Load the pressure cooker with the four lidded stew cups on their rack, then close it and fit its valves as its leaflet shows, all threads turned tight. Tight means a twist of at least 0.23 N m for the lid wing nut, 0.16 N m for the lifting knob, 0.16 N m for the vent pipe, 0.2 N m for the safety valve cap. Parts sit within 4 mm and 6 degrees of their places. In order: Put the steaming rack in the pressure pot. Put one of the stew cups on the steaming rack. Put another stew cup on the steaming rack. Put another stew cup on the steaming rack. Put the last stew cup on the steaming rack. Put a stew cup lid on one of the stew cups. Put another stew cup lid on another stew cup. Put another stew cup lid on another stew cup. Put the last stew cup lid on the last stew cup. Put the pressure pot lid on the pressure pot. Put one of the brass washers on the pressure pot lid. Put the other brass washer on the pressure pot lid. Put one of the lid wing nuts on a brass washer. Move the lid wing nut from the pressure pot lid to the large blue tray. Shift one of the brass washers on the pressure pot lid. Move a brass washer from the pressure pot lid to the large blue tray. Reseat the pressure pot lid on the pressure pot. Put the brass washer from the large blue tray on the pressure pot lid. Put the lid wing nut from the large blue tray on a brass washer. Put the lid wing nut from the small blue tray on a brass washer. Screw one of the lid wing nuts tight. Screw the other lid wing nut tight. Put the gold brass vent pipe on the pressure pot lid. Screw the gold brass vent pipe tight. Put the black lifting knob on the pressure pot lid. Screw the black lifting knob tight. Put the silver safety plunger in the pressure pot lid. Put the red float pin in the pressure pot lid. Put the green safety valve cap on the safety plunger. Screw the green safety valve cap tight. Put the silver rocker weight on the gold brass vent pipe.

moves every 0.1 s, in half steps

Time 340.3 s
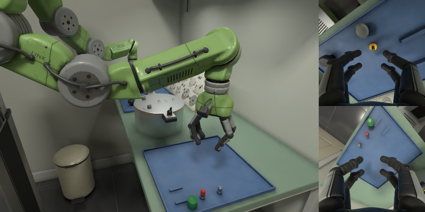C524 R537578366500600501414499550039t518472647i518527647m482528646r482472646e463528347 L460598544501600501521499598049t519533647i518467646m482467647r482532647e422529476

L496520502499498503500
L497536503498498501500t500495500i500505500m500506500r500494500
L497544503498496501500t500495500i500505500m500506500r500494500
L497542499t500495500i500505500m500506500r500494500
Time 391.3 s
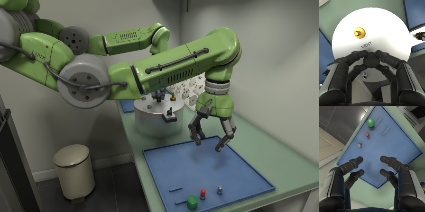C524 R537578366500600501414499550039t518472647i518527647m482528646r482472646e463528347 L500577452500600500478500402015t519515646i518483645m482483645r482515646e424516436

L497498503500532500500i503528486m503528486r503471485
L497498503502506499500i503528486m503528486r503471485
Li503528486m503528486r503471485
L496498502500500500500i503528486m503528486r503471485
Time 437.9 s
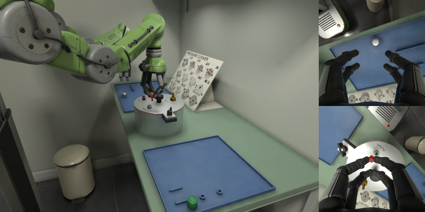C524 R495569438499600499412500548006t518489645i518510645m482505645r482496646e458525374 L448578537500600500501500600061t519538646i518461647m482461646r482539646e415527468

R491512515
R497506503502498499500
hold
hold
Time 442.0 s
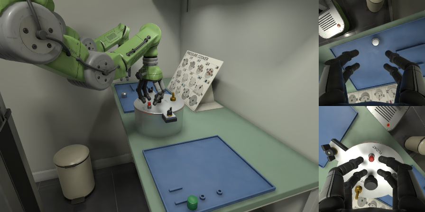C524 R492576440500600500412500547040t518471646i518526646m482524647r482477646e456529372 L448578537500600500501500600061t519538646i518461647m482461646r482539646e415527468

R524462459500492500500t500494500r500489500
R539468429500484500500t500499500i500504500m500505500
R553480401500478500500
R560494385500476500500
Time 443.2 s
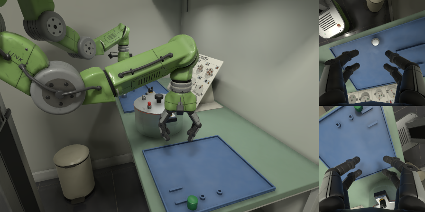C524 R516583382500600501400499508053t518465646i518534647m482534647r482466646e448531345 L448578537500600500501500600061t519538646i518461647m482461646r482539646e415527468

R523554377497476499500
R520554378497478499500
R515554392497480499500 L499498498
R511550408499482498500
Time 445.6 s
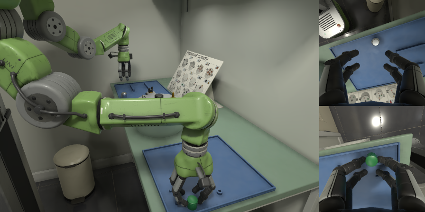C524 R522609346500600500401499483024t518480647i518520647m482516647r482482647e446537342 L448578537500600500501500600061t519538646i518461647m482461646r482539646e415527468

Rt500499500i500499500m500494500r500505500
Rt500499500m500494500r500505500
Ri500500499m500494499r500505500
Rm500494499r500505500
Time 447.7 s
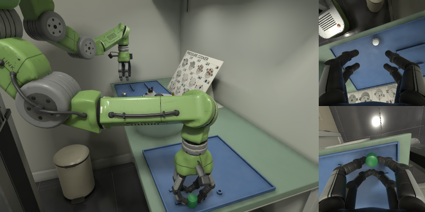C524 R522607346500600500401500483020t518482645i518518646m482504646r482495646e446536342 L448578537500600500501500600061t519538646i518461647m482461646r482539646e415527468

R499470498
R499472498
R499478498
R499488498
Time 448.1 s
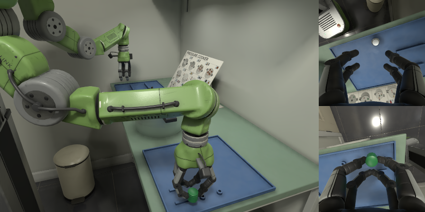C524 R522602346500600500401500483019t518482645i518518646m482504646r482495646e445535342 L448578537500600500501500600061t519538646i518461647m482461646r482539646e415527468

hold
hold
R499490513500490500500
R499480533501478497500
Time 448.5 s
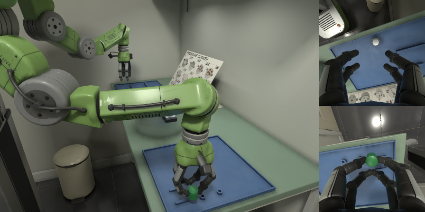C524 R522600348500600500402500479019t518482645i518518646m482504646r482495646e445535342 L448578537500600500501500600061t519538646i518461647m482461646r482539646e415527468

R499464559501460497500
R496454582500446500500
R496442602500432500500
R491438612501424502500
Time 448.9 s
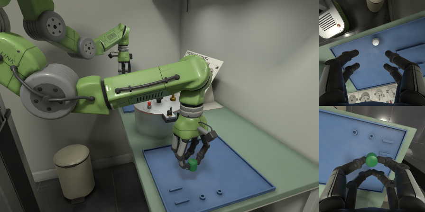C524 R522591366501600499419500442019t518482645i518518646m482504646r482495646e447532344 L448578537500600500501500600061t519538646i518461647m482461646r482539646e415527468

R485436617501418502500
R480436617501416502500
R473438616503416501500
R467438616503416501500
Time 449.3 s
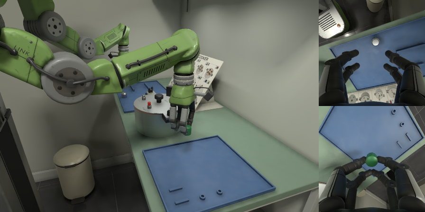C524 R518578390501600499464499407019t518482645i518518646m482504646r482495646e452527349 L448578537500600500501500600061t519538646i518461647m482461646r482539646e415527468

R460442615503414501500
R455446613501412502500
R447458614501410502500
R438470615503406501500
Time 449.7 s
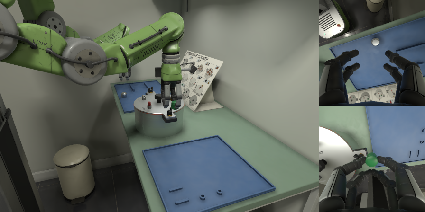C524 R509569414501600499526499403019t518482645i518518646m482504646r482495646e456520358 L448578537500600500501500600061t519538646i518461647m482461646r482539646e415527468

R429482613503404501500
R423490609503406501500
R418498604501408502500
R416504599501410502500
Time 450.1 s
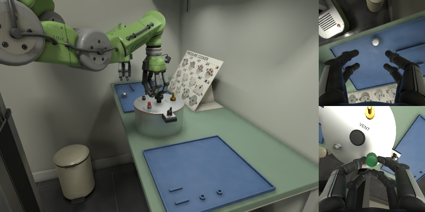C524 R494567437501600499580499440019t518482645i518518646m482504646r482495646e456516369 L448578537500600500501500600061t519538646i518461647m482461646r482539646e415527468

R420514587503418501500
R428522572503430501500
R450524545503454501500
R469522524503474501500
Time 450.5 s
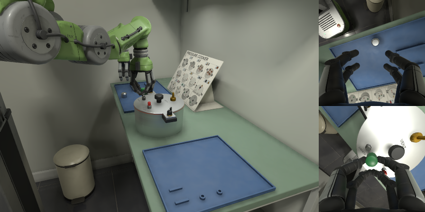C524 R482571450501600499597499477019t518482645i518518646m482504646r482495646e454514378 L448578537500600500501500600061t519538646i518461647m482461646r482539646e415527468

R486514508
R494506502503496501500
hold
hold
hold
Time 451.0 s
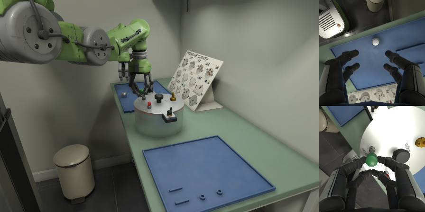C524 R480573452500600500598500482019t518482645i518518646m482504646r482495646e454515379 L448578537500600500501500600061t519538646i518461647m482461646r482539646e415527468

hold
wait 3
R500498496
hold
hold
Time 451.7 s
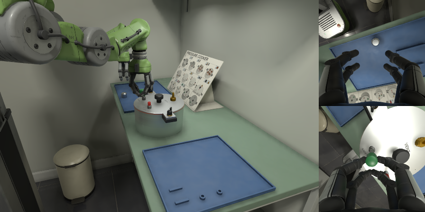C524 R480573452500600500598500482019t518482645i518518646m482504646r482495646e454515379 L448578537500600500501500600061t519538646i518461647m482461646r482539646e415527468

hold
R500500500
R502500504
R502500510
R503500512
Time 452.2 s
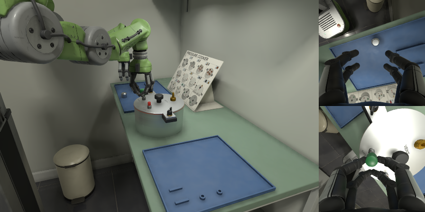C524 R481573453500600500598500482019t518482645i518518646m482504646r482495646e454515380 L448578537500600500501500600061t519538646i518461647m482461646r482539646e415527468

R503500512
R501500508
R499504503
R499506498
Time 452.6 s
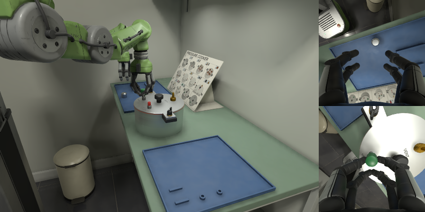C524 R481574455500600500598500482019t518482645i518518646m482504646r482495646e455514383 L448578537500600500501500600061t519538646i518461647m482461646r482539646e415527468

R498508496
R500510496
R498514496
R499514498
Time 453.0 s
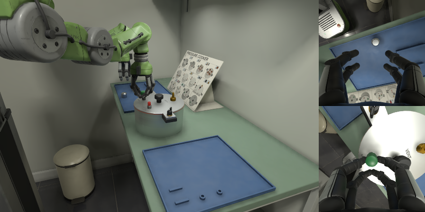C524 R481577455500600500598500482019t518482645i518518646m482504646r482495646e455515382 L448578537500600500501500600061t519538646i518461647m482461646r482539646e415527468

R499514498
R499512498t500529485i500458473
R498508496
hold
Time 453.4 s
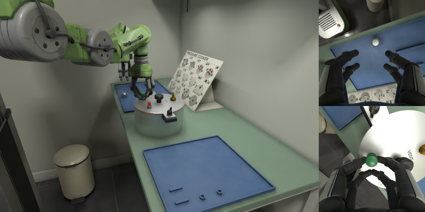C524 R481578456500600500598500482019t518482645i518518645m482504646r482495646e455516382 L448578537500600500501500600061t519538646i518461647m482461646r482539646e415527468

hold
hold
R498502494500516500500
R495500493498534501500
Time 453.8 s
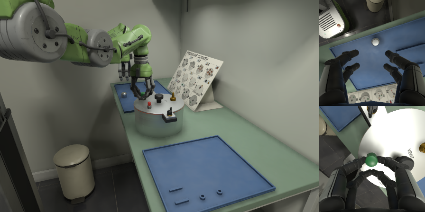C524 R481578455500600501597500475019t518482645i518517645m482504646r482495646e455516382 L448578537500600500501500600061t519538646i518461647m482461646r482539646e415527468

R491500495498558501500
R488500498498578501500
R488502503500598500500
R487502506500612500500
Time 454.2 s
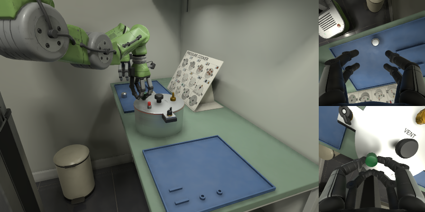C524 R479578457500600500568500426019t518482646i518517645m482504646r482495646e454518383 L448578537500600500501500600061t519538646i518461647m482461646r482539646e415527468

R491500508499618498500
R494502511497620499500
R497502512500618500500
R500502511500618500500
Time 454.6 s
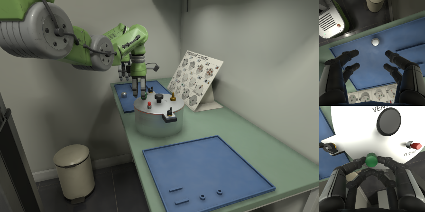C524 R478578460500600500492500400019t518482646i518517645m482504646r482495646e454520386 L448578537500600500501500600061t519538646i518461647m482461646r482539646e415527468

R505502511500618500500
R507502510500620500500
R510500509500620500500
R513502505500618500500
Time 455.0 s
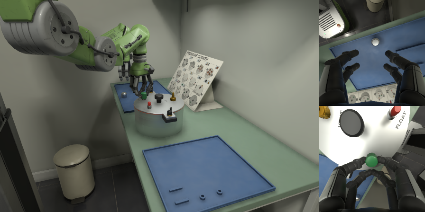C524 R479578463500600500421500439019t518482646i518517645m482504646r482495646e455521389 L448578537500600500501500600061t519538646i518461647m482461646r482539646e415527468

R516502502500618500500
R517500499500618500500
R518500497500618500500
R518502492500620500500
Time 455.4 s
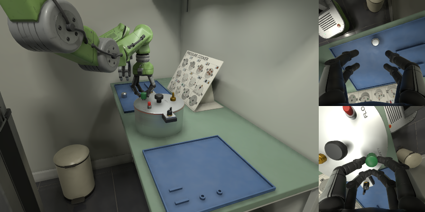C524 R483578464500600500401500516019t518482646i518517645m482504646r482495646e457522391 L448578537500600500501500600061t519538646i518461647m482461646r482539646e415527468

R519502488500620500500
R517500484500618500500
R514502481500618500500
R511502480500618500500
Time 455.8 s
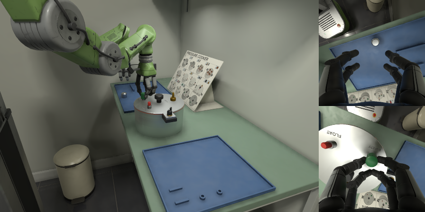C524 R486579462500600500446500584019t518482645i518518645m482504646r482495646e458524390 L448578537500600500501500600061t519538646i518461647m482461646r482539646e415527468

R508500477500618500500
R505500476499618498500
R501502476499618498500
R496502476500618500500
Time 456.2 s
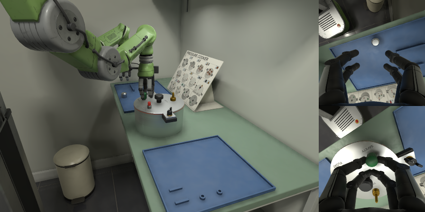C524 R486579459500600500525500597019t518482645i518518645m482504646r482495646e458527388 L448578537500600500501500600061t519538646i518461647m482461646r482539646e415527468

R494502476500618500500
R491502478500610500500
R493500483500572500500
hold
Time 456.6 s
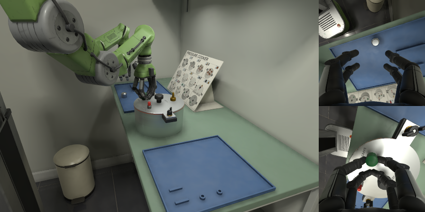C524 R485579456500600500577500564019t518483645i518518645m482504646r482495646e457530385 L448578537500600500501500600061t519538646i518461647m482461646r482539646e415527468

R499502494498506501500
hold
hold
R501500491500496500500t500522490i499466482m500467477r500531479
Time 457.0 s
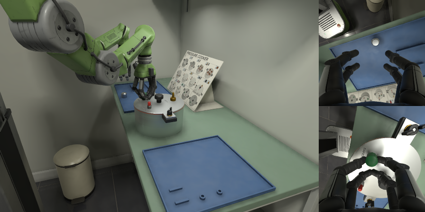C524 R485579456500600500577500564019t518482645i518518645m482504646r482495646e457530385 L448578537500600500501500600061t519538646i518461647m482461646r482539646e415527468

R501498491500494500500t500508497i500487495m500487494r500512494
R501498491499490498500t500499500i500499500m500501500r500499500
R501498493499484498500t500498500i500501500
R502500495500474500500t500498500m500502500r500499500
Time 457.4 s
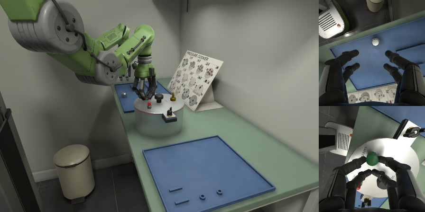C524 R485578456501600500571500570025t519481646i518521646m482506647r482492646e457530385 L448578537500600500501500600061t519538646i518461647m482461646r482539646e415527468

R504500498500462500500t500498500i500500499m500502499r500499499
R504494505500430500500t500494500i500503499m500506499r500494499
R506490513500398500500t500495501i500504500m500511500r500488500
R503486516500382500500t500498501i500504500m500515501r500487501
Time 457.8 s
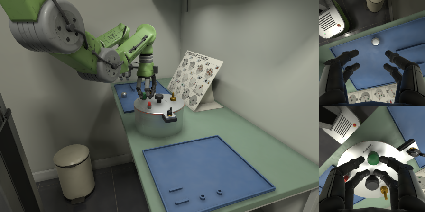C524 R486578457500600500533500594033t519476646i518525646m482511646r482487645e458528386 L449578537500600500501500600061t519538646i518461647m482461646r482539646e415527468

R500486515500380500500t500501501
R496490515500378500500t500502500i500500501
R493496514500378500500i500497501
R488498512500378500500i500496500
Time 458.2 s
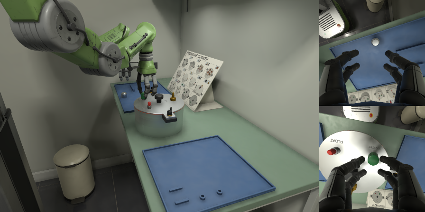C524 R486576461500600500451500587033t519477647i518526647m482522647r482478646e458525389 L448578537500600500501500600061t519538646i518461647m482461646r482539646e415527468

R487496510500378500500
R483498507500378500500
R482498503500378500500i500499500
R480500498500380500500
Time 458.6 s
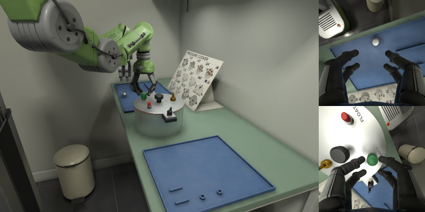C524 R483576463500600500400500508030t519477646i518523646m482523647r482478646e457522391 L448578537500600500501500600061t519538646i518461647m482461646r482539646e415527468

R480498493500380500500
R481498491500378500500
R484498487500378500500
R487500484500378500500
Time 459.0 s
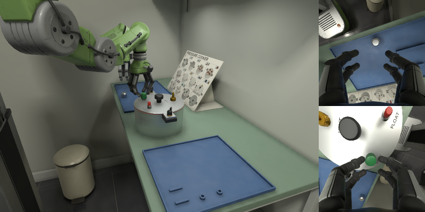C524 R479576462500600500429500430030t519477646i518523646m482523647r482478646e455522389 L448578537500600500501500600061t519538646i518461647m482461646r482539646e415527468

R488498483500378500500
R491500480500378500500
R495498478500380500500
R499500478498380501500t500501500
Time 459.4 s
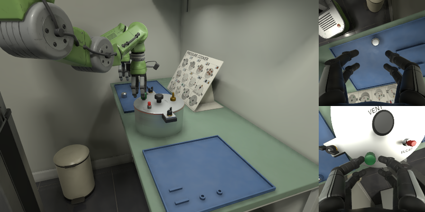C524 R478576459500600500506500400031t519476647i518523647m482523647r482478646e454521385 L448578537500600500501500600061t519538646i518461647m482461646r482539646e415527468

R504498479498378501500
R507498480500378500500t500502500
R510498483500378500500
R513504486500378500500t499502499
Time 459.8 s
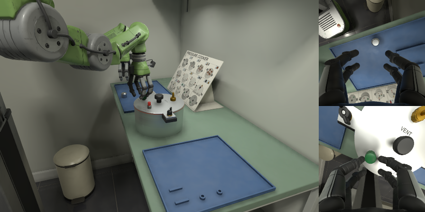C524 R479576455500600500580500440030t519477647i518523647m482523647r482478646e454519382 L448578537500600500501500600061t519538646i518461647m482461646r482539646e415527468

R517508488500380500500
R517510493500384500500t500501500
R515510496500394500500
R510506498500430500500
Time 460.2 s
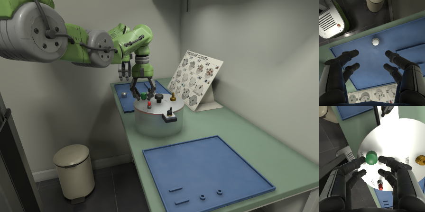C524 R483578454500600500599500513029t518478647i518523647m482523647r482478646e455517382 L448578537500600500501500600061t519538646i518461647m482461646r482539646e415527468

R506502498500464500500t500499500
Rm500501500
Rm500502500
Rm500503500
hold
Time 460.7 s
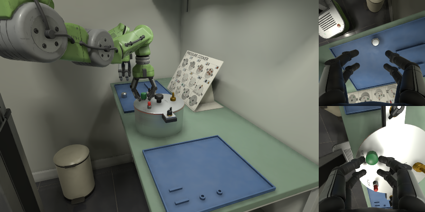C524 R483579454500600500598500522030t518477647i518523647m482520646r482478646e456516382 L448578537500600500501500600061t519538646i518461647m482461646r482539646e415527468

Rm500504500
Rm500505501
R499498498t500503500i500497500m500500501r500503500
R500498500500498500500t500505500i500495500m500497501r500505500
R501496502t500505500
R501496502t500502500i500495500m500495500r500505500
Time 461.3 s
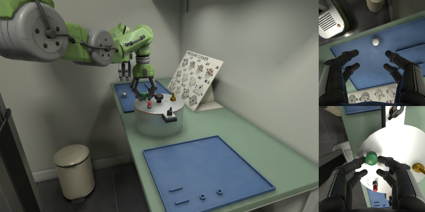C524 R483578455500600500597500522024t518480647i518520647m482519647r482481647e456516383 L448578537500600500501500600061t519538646i518461647m482461646r482539646e415527468

Rt500500499i500501500m500494500r500505500
Rt500500499i500501500r500505500
Rm500495500r500505500
Rm500494500r500505500
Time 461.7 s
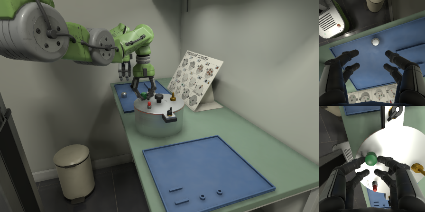C524 R483578455500600499597500523026t518479647i518520647m482512647r482487647e456516383 L448578537500600500501500600061t519538646i518461647m482461646r482539646e415527468

Rm500494500r500505500
R498500496m500494500r500505500
Rm500495500r500505500
Ri500497499m500498499r500501499
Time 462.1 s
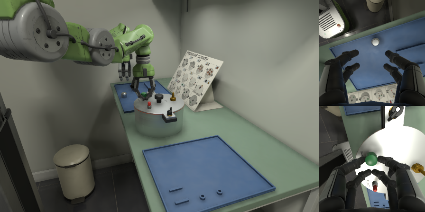C524 R483578455500600500597500523026t518479646i518520647m482506647r482492647e456516383 L448578537500600500501500600061t519538646i518461647m482461646r482539646e415527468

Rt500513496i500480493m500482490r500517491
Rt500524489i500465482m500468478r500532479
Rt500531483i500457473m500460468r500540469
R497498497502506499500r500539470
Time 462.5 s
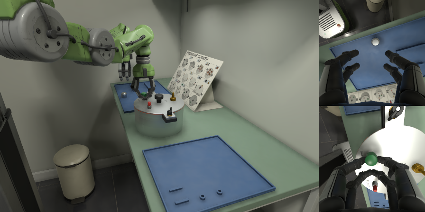C524 R483578455500600499598500522020t518482646i518517646m482504645r482495645e456516383 L448578537500600500501500600061t519538646i518461647m482461646r482539646e415527468

R497498497502514499500t500531484i500458473r500539470
R495496498500530500500t501528486i500460476m500463472r500536473
R491496499501552502500i500459475m500462471r500537472
R487498501501582502500t501523490i500466482m500468479r500531480
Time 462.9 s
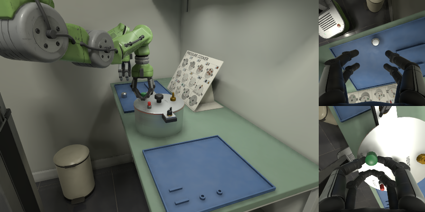C524 R482579455500600500600500495020t518482645i518517646m482504645r482495645e455517382 L448578537500600500501500600061t519538646i518461647m482461646r482539646e415527468

R484498503502606499500m500469479
R483496507502618499500t500526488i500463479m500465475r500534477
R485498511500620500500t500529485i500459475m500462471r500537472
R488498514500622500500t500531483i500458473m500461468r500539470
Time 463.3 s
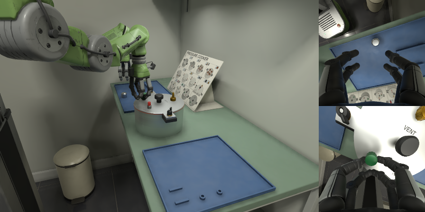C524 R479579456500600500572500431020t518482646i518517646m482504645r482495645e454520383 L448578537500600500501500600061t519538646i518461647m482461646r482539646e415527468

R494498516500622500500t500530484m500461469
R498498516502622499500
R503498516501622497500
R507498517499622498500
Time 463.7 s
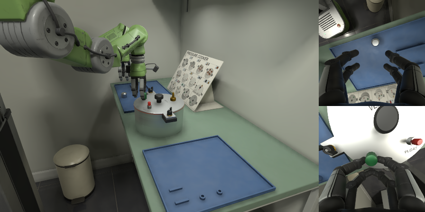C524 R477579460500600500484500401019t517482646i518517646m482504645r482495645e454522386 L448578537500600500501500600061t519538646i518461647m482461646r482539646e415527468

R511498515500622500500
R514498512502624499500
R517498508502622499500
R519498505500622500500
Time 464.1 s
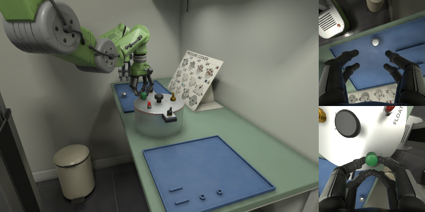C524 R479579464499600500415500447019t517482646i518517646m482504645r482495645e456523390 L448578537500600500501500600061t519538646i518461647m482461646r482539646e415527468

R520498500500622500500
R522498495499622498500
R521498493499622498500
R520498487500624500500
